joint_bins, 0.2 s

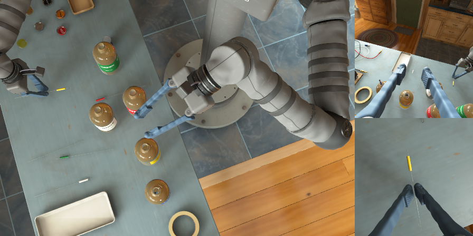R joints 69 46 -73 61 -123 104 -151, 609 -386 43, -8 21 -97, 77 64 7, 3. L joints 74 36 -49 126 82 -100 -104, 573 54 411, 75 -43 -50, -50 -87 0, 36. Camera 695 220 1238, -20 -13 -97, -52 85 -1

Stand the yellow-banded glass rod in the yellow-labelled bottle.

128 127 137 129 145 136 128 6 128 128 128 128 128 128 128 74
